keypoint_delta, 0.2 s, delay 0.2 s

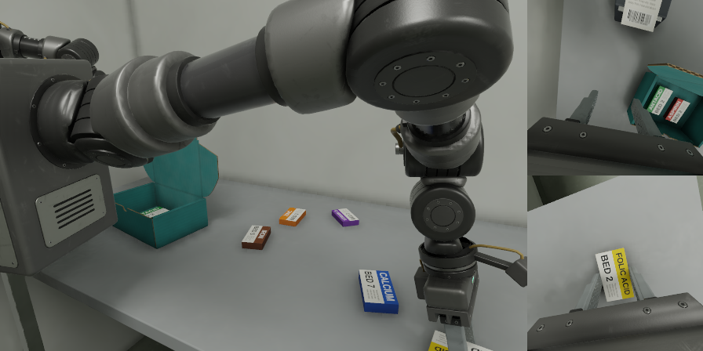R 264 381 390, 20 97 -14, -58 0 -81, 48. L -470 229 1022, 6 99 11, 85 1 -52, 60. Base. Camera 403, -1 29 96, 100 4 0

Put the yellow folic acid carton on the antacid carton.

R499481501498500497503500504 L500500500 B500500500
